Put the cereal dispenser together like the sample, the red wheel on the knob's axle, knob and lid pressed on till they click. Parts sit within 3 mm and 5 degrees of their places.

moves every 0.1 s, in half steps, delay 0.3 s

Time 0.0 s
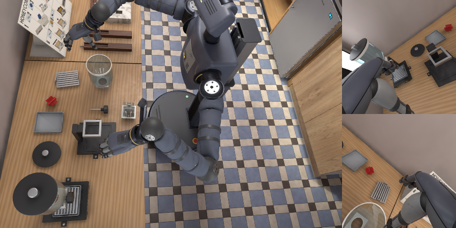C565 R432732429500600500401500485096t515488623i521606624m504606625r487607622l472604602e479714505 L485719314500600500599500515096t515512623i521394624m504394625r487393622l472396602e567721295

hold
R500486500500498500500 L501486502
R500464500500494500500 L502466509
R502438501500488500500 L505464533500506500500
R502418501500480500500 L508478565500516500500
R504408501500470500500 L512502585500526500500
R504408501500464500500 L513526588500534500500
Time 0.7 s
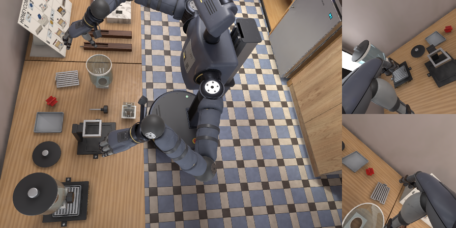C565 R432725429500600500402500481096t515488623i521606624m504606625r487607622l472604602e480710505 L485714317500600500599500513096t515512623i521394624m504394625r487393622l472396602e562721296

R504412499500464500500 L512544585500536500500
R507414498500464500500 L511552583500538500500
R511422497500466500500 L511556583501538498500
R517432499499470502500 L511556581502536499500
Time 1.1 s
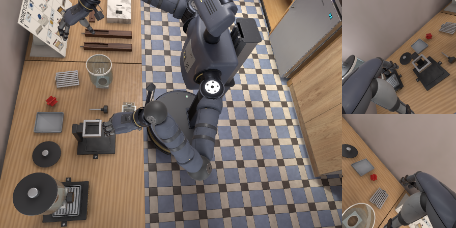C565 R433706429500600500409500458096t515488623i521606624m504606625r487607622l472604602e481700503 L488719335500600499600500491096t515512623i521394624m504394625r487393622l472396602e560722296

R521448498498480501500 L509552574502532501500
R522468496500490500500 L508544563502526501500
R516484496500496500500 L507534548500518500500
R507494498500498500500 L505526533500510500500
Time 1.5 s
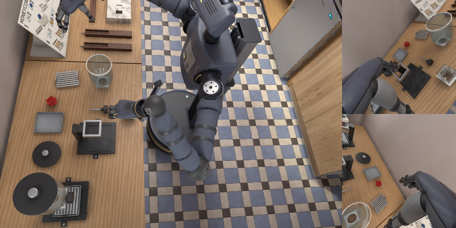C565 R437691429500600500421500439096t515488623i521606624m504606625r487607622l472604602e483693500 L490730352500600500594500465096t515512623i521394624m504394625r487393622l472396602e559726296

L502514520
L502506509
hold
hold
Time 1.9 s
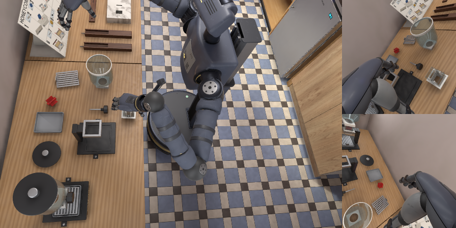C565 R439689428500600500422500438096t515488623i521606624m504606625r487607622l472604602e483692499 L491736360500600500590500457096t515512623i521394624m504394625r487393622l472396602e557729297

hold
B500500503
B500500509
B500500519
B500500529
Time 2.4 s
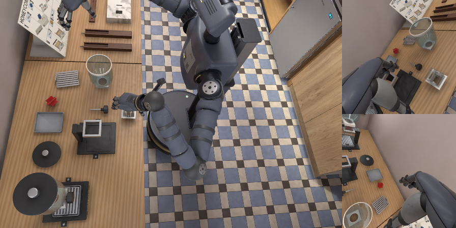C565 R439689428500600500422500437096t515488623i521606624m504606625r487607622l472604602e483692499 L491736360500600500590500457096t515512623i521394624m504394625r487393622l472396602e558729297

B500500539
R501500496 L503500497 B500500547
B500500554
B500500561
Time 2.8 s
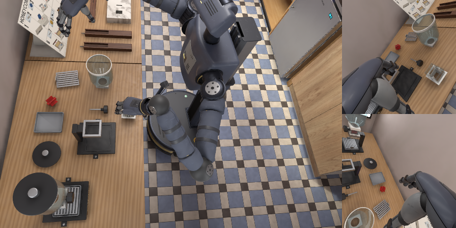C565 R439689417500600500427500432096t515488623i521606624m504606625r487607622l472604602e478692491 L497736353500600500593500464096t515512623i521394624m504394625r487393622l472396602e568729295

R502498499 B500500567
B500500573
B500500577
B500500580
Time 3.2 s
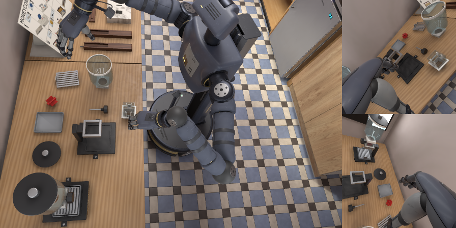C565 R445689391500600500440500420096t515488623i521606624m504606625r487607622l472604602e470692471 L514736339500600500598500481096t515512623i521394624m504394625r487393622l472396602e594729294

B500500581
R500500500 L502498501 B500500582
B500500582
R502500501 B500500581
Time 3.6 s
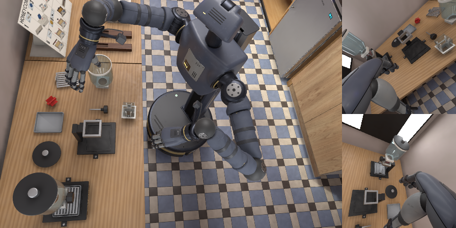C565 R460689359500600500461500408096t515488623i521606624m504606625r487607622l472604602e465692443 L538736324500600500600500505096t515512623i521394624m504394625r487393622l472396602e627729300

L500500500 B500500579
B500500575
B500500570
B500500563
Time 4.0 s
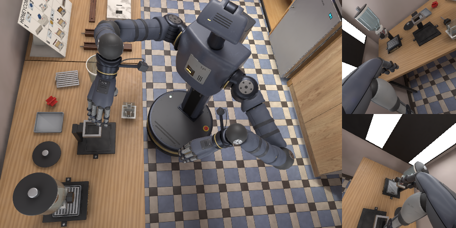C565 R482689331500600500484500401096t515488623i521606624m504606625r487607622l472604602e467692413 L567736316500600500596500529096t515512623i521394624m504394625r487393622l472396602e658729314

R498500501 B500500557
B500500549
R498500501 L498500501 B500500541
B500500532
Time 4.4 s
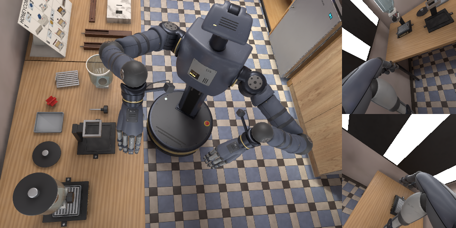C565 R504689313500600500504500400096t515488623i521606624m504606625r487607622l472604602e473692391 L590736315500600500588500547096t515512623i521394624m504394625r487393622l472396602e680729331

R497500503 B500500524
B500500514
R495500503 L496498501 B502500505
B510500500
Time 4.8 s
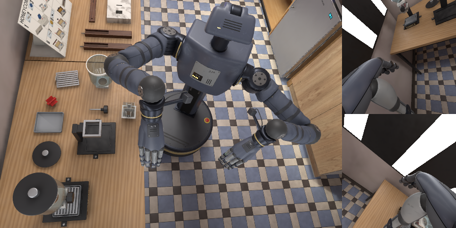C565 R517689305500600500514500401096t515488623i521606624m504606625r487607622l472604602e478692380 L602736316500600500583500556096t515512623i521394624m504394625r487393622l472396602e690729341

R496500499 B523500499
B538500500
B550500500
B557500501
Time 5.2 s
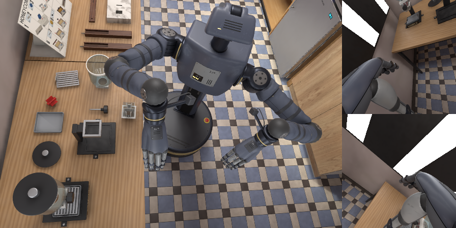C565 R516688302500600499515499401096t515488623i521606624m504606625r487607622l472604602e477692375 L601735313500600499583501556096t515512623i521394624m504394625r487393622l472396602e689729337

L499502496 B560500501
B558500501
B553500500
B543500500
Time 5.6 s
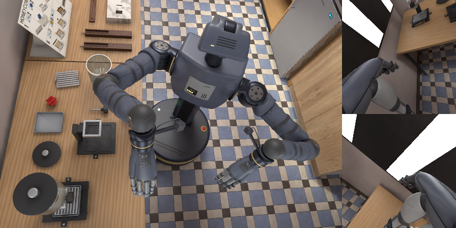C565 R508689278500600500515500401096t515488623i521606624m504606625r487607622l472604602e468692353 L593736290500600500583500556096t515512623i521394624m504394625r487393622l472396602e681729316

B531500500
B516500500
B505500497
B499500490
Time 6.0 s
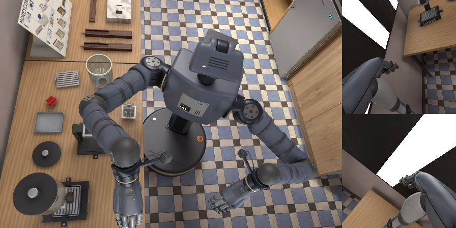C565 R500690260500600500515500401096t515488623i521606624m504606625r487607622l472604602e461692335 L586736271500600500582500557096t515512623i521394624m504394625r487393622l472396602e674729298

B499500479
B500500467
R493504496 L493502496 B500500457
R494502500 B500500448
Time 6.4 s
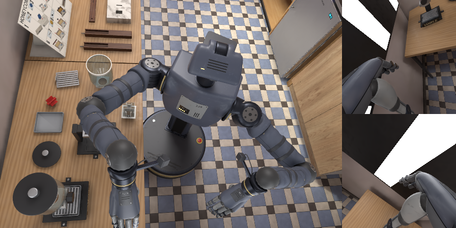C565 R497689263500600500512500401096t515488623i521606624m504606625r487607622l472604602e460692337 L583736272500600500584500554096t515512623i521394624m504394625r487393622l472396602e671729294

L499498504500502500500 B500500441
L501498504 B500500434
R499500502 B500500429
B500500424
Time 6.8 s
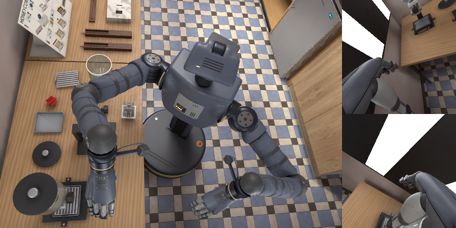C565 R478689274500600500497500400096t515488623i521606624m504606625r487607622l472604602e452692354 L564736270500600500591500541096t515512623i521394624m504394625r487393622l472396602e655729280

R496500501 B500500421
L498500501 B500500419
B500500419
B500500421
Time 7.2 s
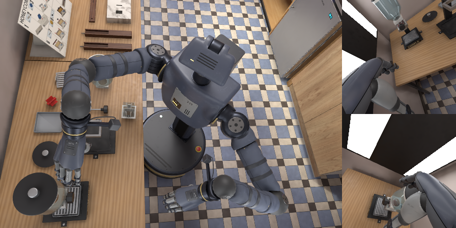C565 R454689297500600500475500403096t515488623i521606624m504606625r487607622l472604602e447692381 L537736274500600500598500519096t515512623i521394624m504394625r487393622l472396602e628729263

B500500424
B500500428
L502498501 B500500434
R502500499 B500500441
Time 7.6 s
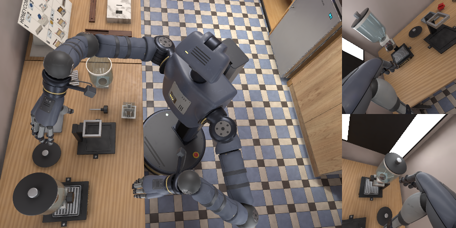C565 R435689327500600500453500412096t515488623i521606624m504606625r487607622l472604602e448692409 L510736285500600500600500496096t515512623i521394624m504394625r487393622l472396602e596729253

B500500449
L502500499 B500500458
B500500468
B500500478
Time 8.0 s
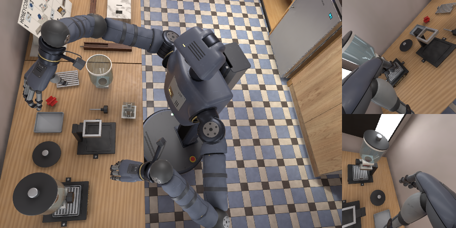C565 R426689351500600500438500422096t515488623i521606624m504606625r487607622l472604602e454692431 L492736297500600500597500478096t515512623i521394624m504394625r487393622l472396602e571729250

R501500496 L502500499 B500500489
L503500497
hold
hold
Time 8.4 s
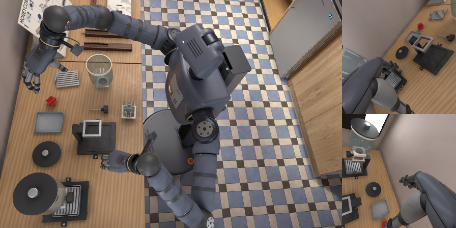C565 R424689362500600500432500426096t515488623i521606624m504606625r487607622l472604602e457692439 L486736303500600500596500471096t515512623i521394624m504394625r487393622l472396602e561729250

hold
L499500502
hold
hold
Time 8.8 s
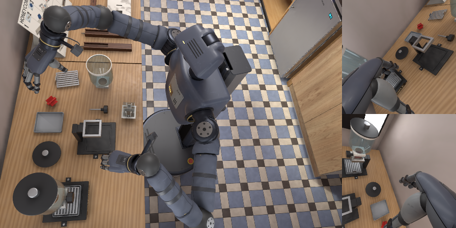C565 R424689361500600500433500426096t515488623i521606624m504606625r487607622l472604602e457692438 L486736302500600500596500471096t515512623i521394624m504394625r487393622l472396602e562729250

hold
Lr500502501
Li501500500m501500500r500525500l501510505
Li502500500m502500500r501555484l504540505
Li502500500r502558458l507562483
Lr502536446l506550456
